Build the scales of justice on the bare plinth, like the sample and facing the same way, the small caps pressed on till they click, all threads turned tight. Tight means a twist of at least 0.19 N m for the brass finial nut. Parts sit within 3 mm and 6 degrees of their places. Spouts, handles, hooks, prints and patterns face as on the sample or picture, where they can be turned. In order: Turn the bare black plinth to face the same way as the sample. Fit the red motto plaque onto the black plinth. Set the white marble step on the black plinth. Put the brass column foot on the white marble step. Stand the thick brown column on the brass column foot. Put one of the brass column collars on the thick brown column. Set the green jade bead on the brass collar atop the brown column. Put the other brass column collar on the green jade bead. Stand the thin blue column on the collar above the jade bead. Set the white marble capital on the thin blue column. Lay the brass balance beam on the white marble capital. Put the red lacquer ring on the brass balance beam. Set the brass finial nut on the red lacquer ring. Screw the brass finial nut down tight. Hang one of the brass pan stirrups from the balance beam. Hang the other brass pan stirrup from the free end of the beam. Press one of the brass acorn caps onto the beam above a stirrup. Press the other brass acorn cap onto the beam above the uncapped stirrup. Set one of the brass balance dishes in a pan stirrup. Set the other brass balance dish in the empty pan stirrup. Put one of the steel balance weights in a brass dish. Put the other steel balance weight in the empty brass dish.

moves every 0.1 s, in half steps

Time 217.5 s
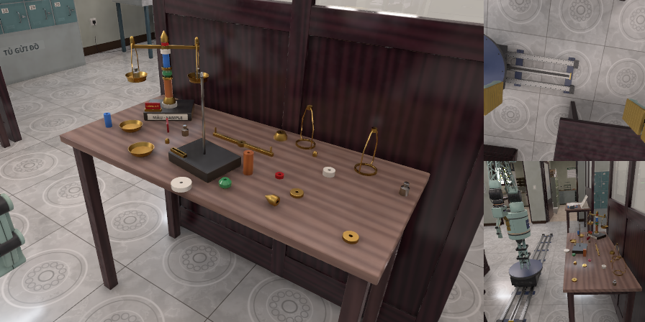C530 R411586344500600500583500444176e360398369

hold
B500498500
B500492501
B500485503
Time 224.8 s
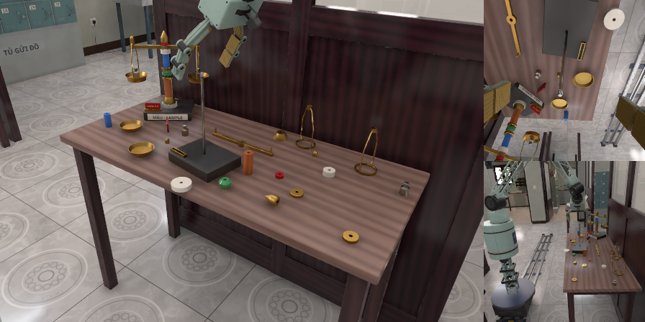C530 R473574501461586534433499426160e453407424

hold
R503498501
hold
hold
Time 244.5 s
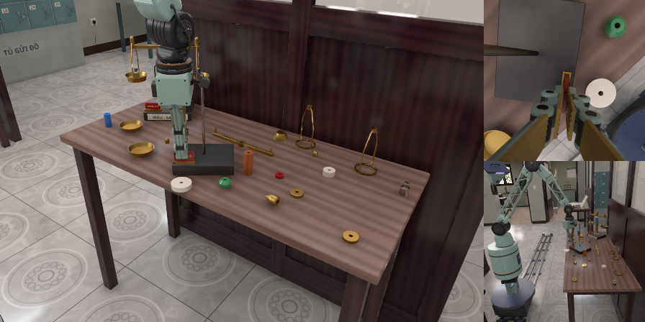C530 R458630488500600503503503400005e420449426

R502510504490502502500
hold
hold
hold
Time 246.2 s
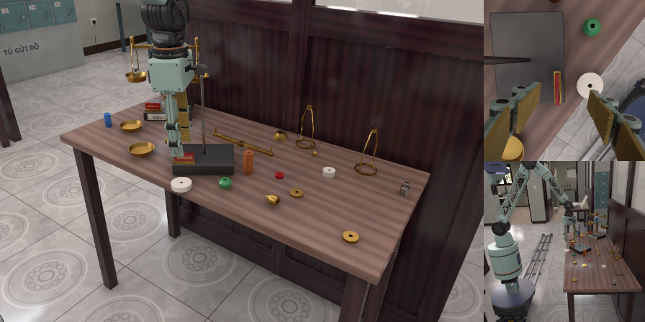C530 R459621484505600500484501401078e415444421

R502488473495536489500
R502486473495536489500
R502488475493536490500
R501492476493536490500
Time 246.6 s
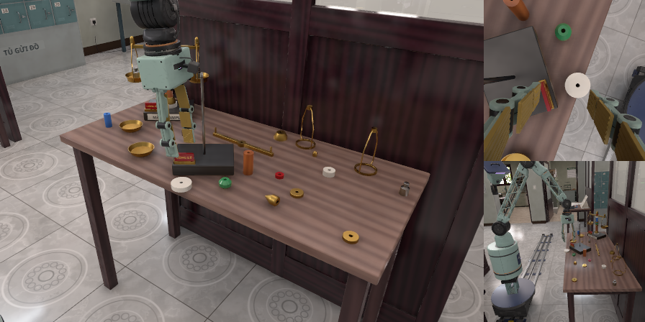C530 R459619479512599496461500408078e411442419

R502498480493536490500
R500502480492536491500
R501504482491536489500
R501510487490536491500
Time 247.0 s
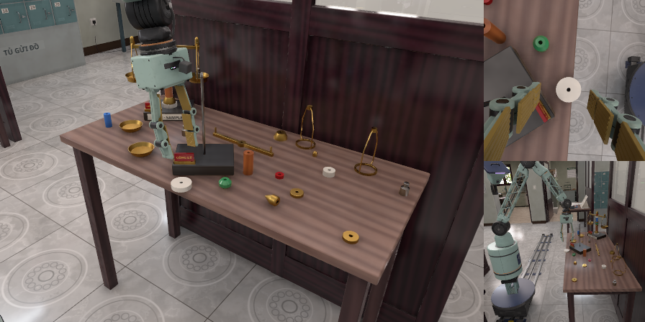C530 R459618474517598486436500423078e410443422

R500514489490536491500
R501518493490536491500
R499522494490536491500
R500526496491536493500
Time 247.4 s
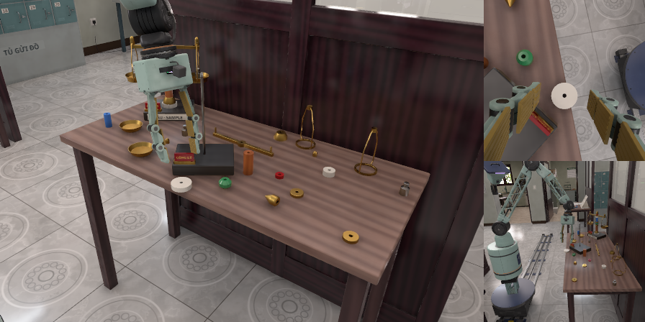C530 R459622472517595475418500443078e411447429

R499528498489534496500
R500530500489534496500
R500532500489534496500
R500532500489534496500
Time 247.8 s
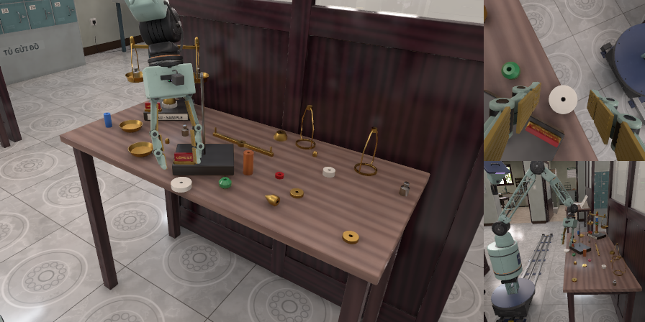C530 R459628472512593464406500466078e416455438

R500534500492528497500
R500536500495518498500
R499534498497510499500
R500522500
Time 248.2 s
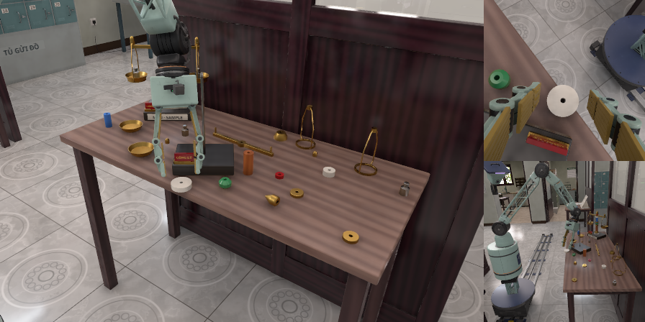C530 R459635472508591458402500481078e420463445

R500508500
hold
hold
R500512500
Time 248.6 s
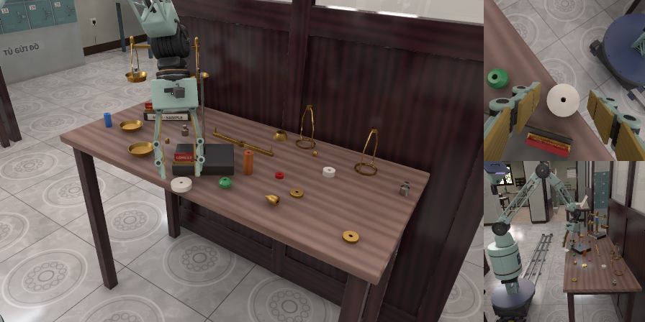C530 R459636472508591458402500481078e420463446

R501524502
R501532502
R498526501
R498514501
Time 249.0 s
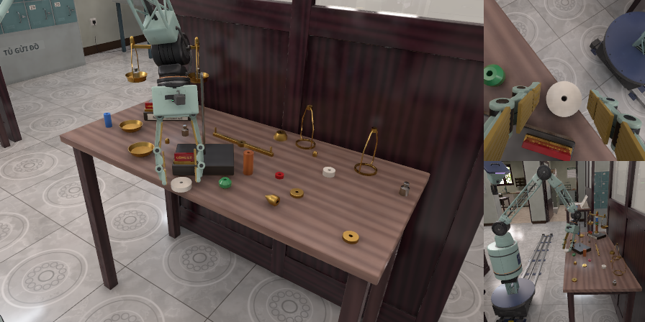C530 R459641472508591458402500481078e422467449

hold
R500500500
hold
R500500500500500500476
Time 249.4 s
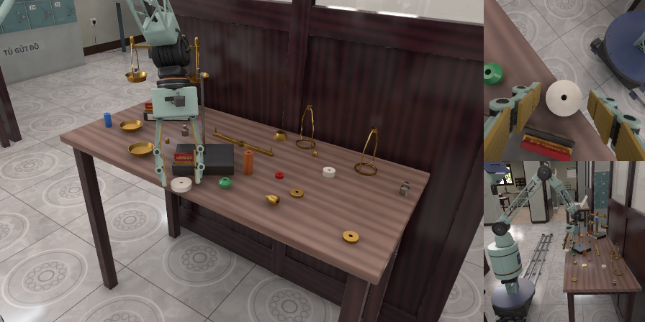C530 R459642472508591459402500481078e422467449

hold
R500500500
hold
hold
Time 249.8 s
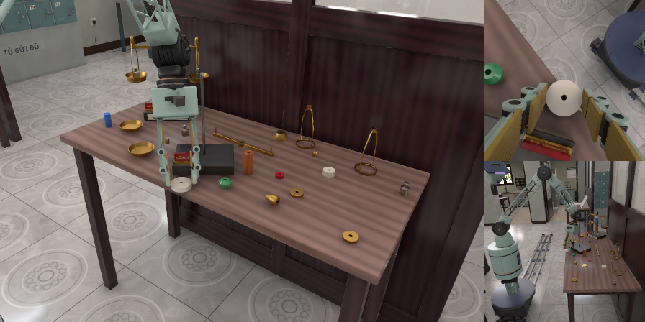C530 R459642472508591459402500481056e422467449

R500500500500500500496
hold
hold
R500484500
R500464500500498500500
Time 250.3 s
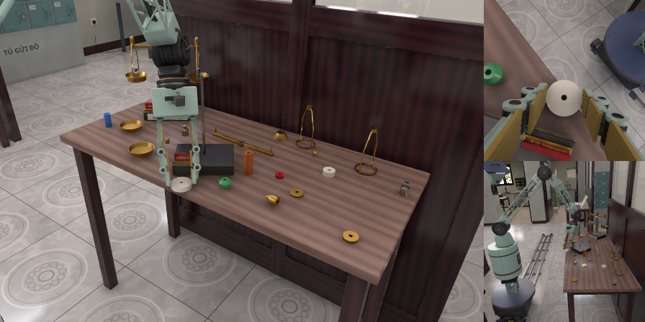C530 R459641472508591458402500481056e422466449

R502436504500496500500
R503416507500492500500
R505402511498488501500
R506394513498484501500
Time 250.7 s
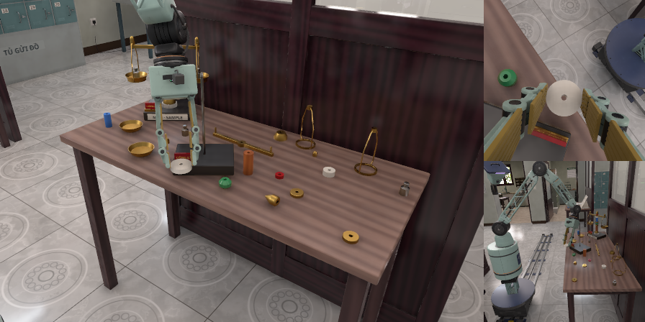C530 R459625473510591460403500475056e416457440

R506392515496482502500
R506392515496480502500
R507394517496482502500
R506392515496482502500
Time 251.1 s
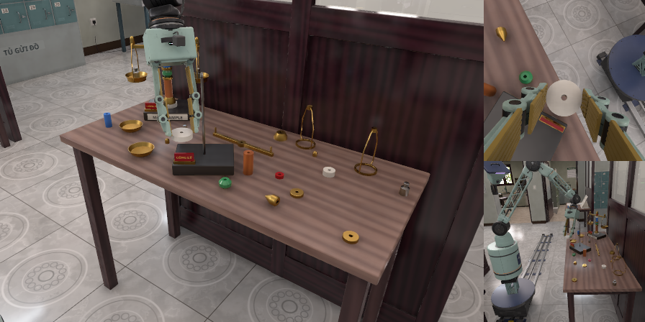C530 R461602476514591461407499462056e409447430

R508394518496482502500
R510396524496480502500
R517402540496480502500
R524410555497480499500
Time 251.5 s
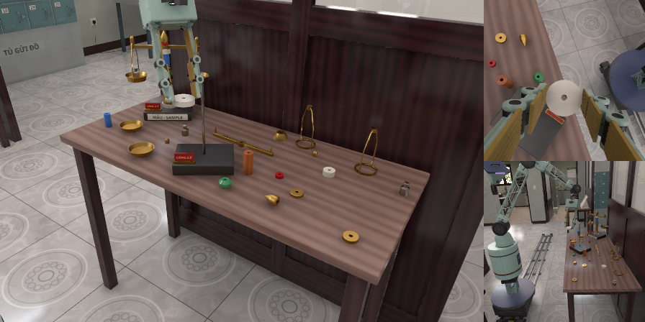C530 R463580482518591463414497450056e404441422

R531426572497480499500
R534440579497480499500
R535458583497482499500
R531476572497484499500
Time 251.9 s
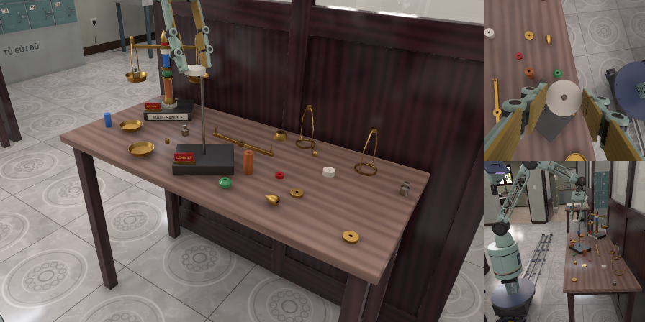C530 R469567497522591464421495439056e405445428

R520502548499488498500
R512522523
R505522507
hold
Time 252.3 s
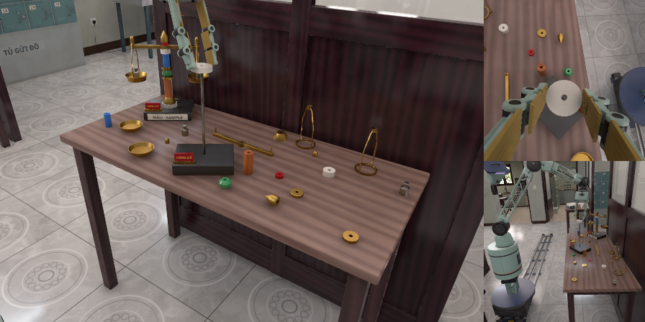C530 R472569503524590465424495435056e407449433

hold
hold
hold
R499502503
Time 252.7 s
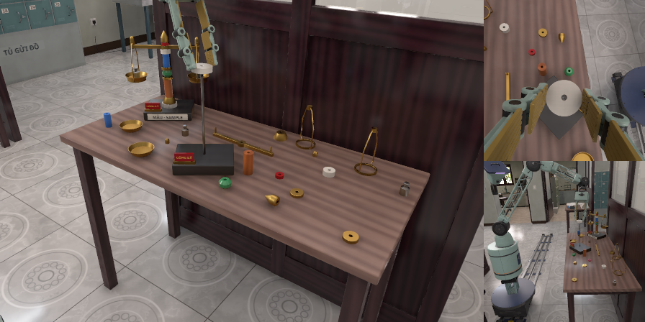C530 R472569503525591465425495435056e407448432

R499506503
R498508501
R500510500
R500510500
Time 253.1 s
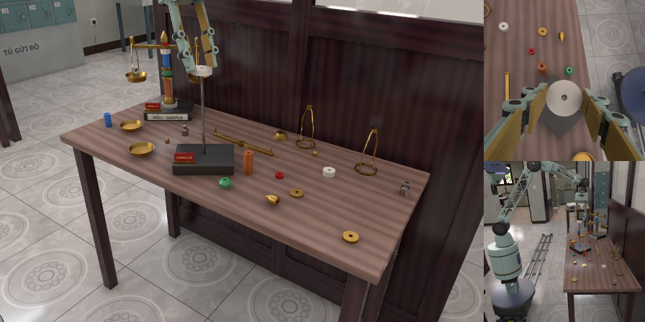C530 R472571504525590465424495435056e407449433

R503510501
R503510501
R501510502
R498512501505500496500
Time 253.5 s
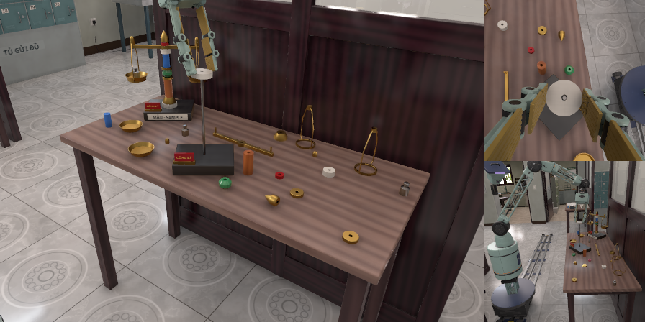C530 R472573504524591465424495435056e407450434

R497510499508500492500
R497506497
hold
hold
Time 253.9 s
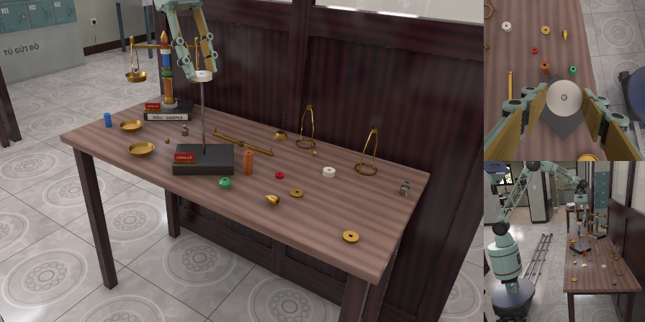C530 R472574503527591468424500435056e405448432

hold
R500518500
R500540500
R500568500
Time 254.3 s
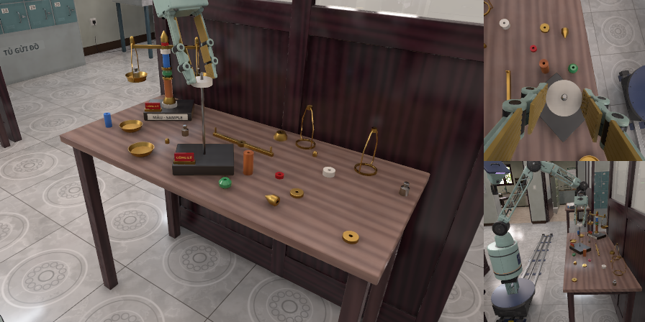C530 R472580503527591468424500435056e406449433

R500584500
R500598500
R500602500
R500600500
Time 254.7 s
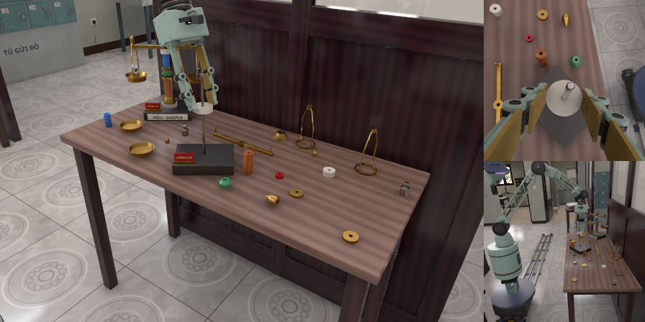C530 R472600503527590467424499435056e409455441

R500602500502498499500
R500602500
R500600500
R500592500
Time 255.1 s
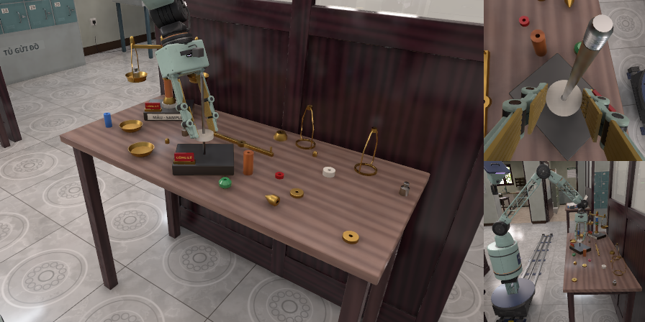C530 R472622503528590467425500434056e413464450

R500582500
R500560500
R500540500
R500516500
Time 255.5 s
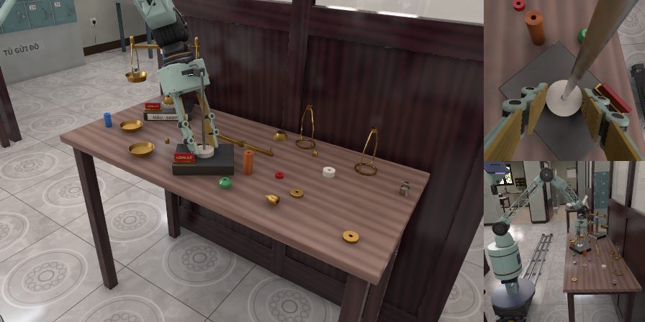C530 R472633503528590468425500434056e416471456

hold
hold
R500500500
R500500500500500500518
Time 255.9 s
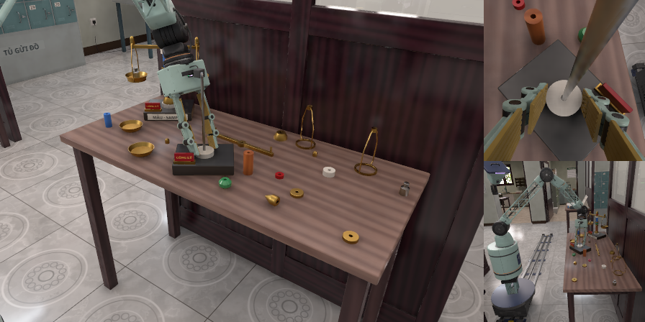C530 R472633503528591468425500434056e416471456

hold
hold
hold
hold
hold
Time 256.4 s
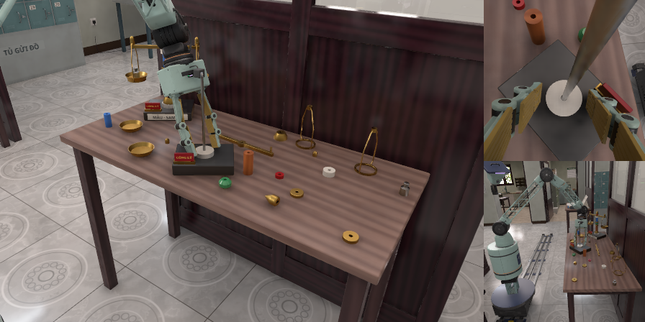C530 R472633503528591468425500434074e416471456

R488494514
R477488527
R466478547
R471476560500496500500
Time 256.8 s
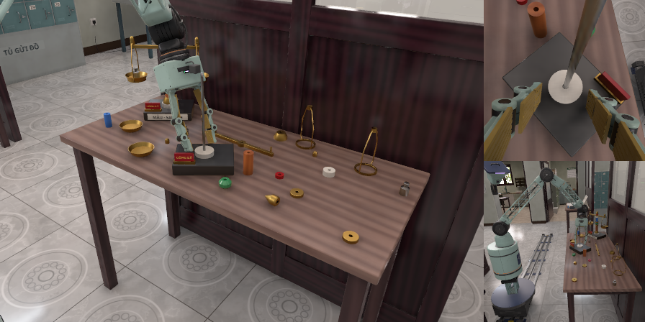C530 R468631509528591468425500434074e413471458

R511480567500484500500
R559492562500474500500
R593500554501470502500
R601502548503470501500
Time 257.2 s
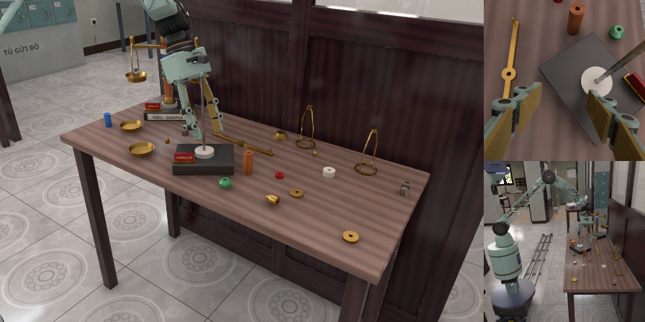C530 R476628522532591472435499424074e415476461

R605502547502468499500
R605502547503468497500
R603502547503466497500
R603500547503466497500
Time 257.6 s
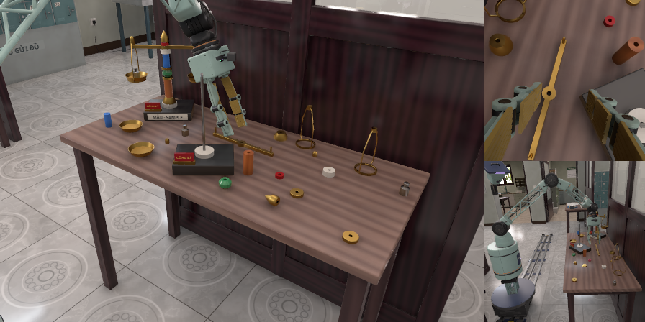C530 R497628531536591479454498411074e425483463

R605502547503466497500
R605504547505468496500
R602502545505468496500
R602502545505468496500
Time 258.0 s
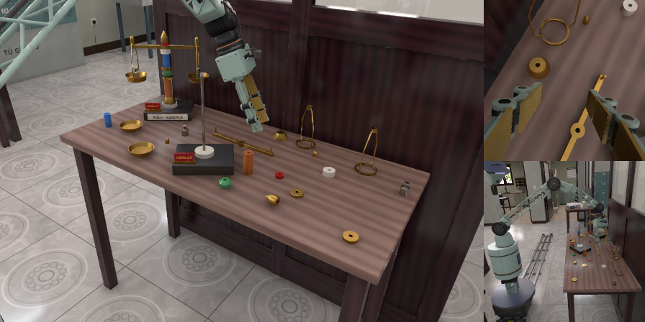C530 R518629541539591488474498403074e435491464

R594506542505470496500
R580510535503474497500
R553518523503482497500
R528526510
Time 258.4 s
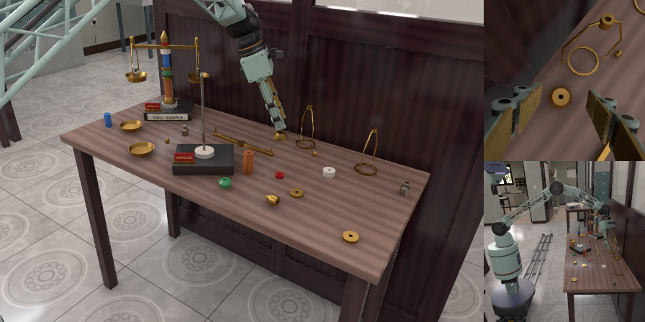C530 R534631548540591494491498400074e444499464

R510520502505496496500
hold
hold
hold
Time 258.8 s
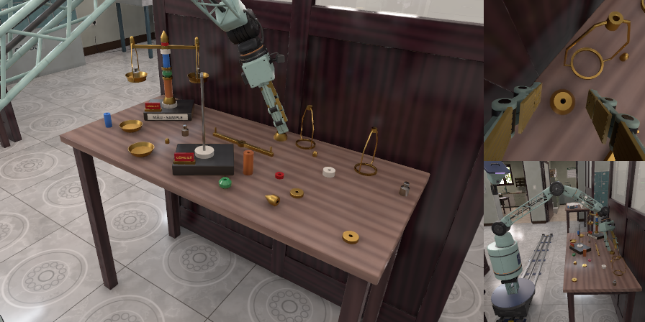C530 R535633549542591497493500400074e444500464

R500518500500500500494
R500536500
R502546499
R502538499
